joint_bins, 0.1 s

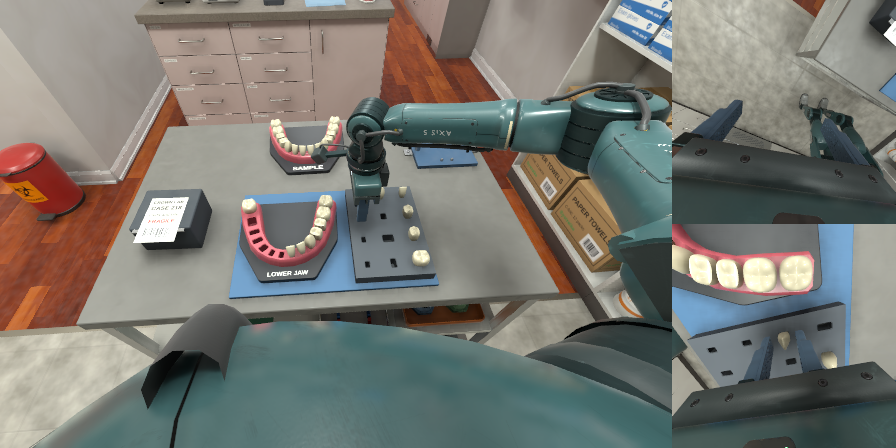R joints 74 43 -92 91 -101 77 -25, 485 -219 918, -1 1 -100, 96 -28 -1, 33. L joints -3 109 7 107 110 -88 19, 366 443 1153, 0 0 -100, 0 -100 0, 110. Torso joints 487. Base. Head -20 52. Camera 100 -26 1408, 58 -21 -79, -34 -94 0

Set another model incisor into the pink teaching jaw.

127 127 128 127 127 127 128 75 128 128 128 128 128 128 128 255 128 128 128 128 128 128
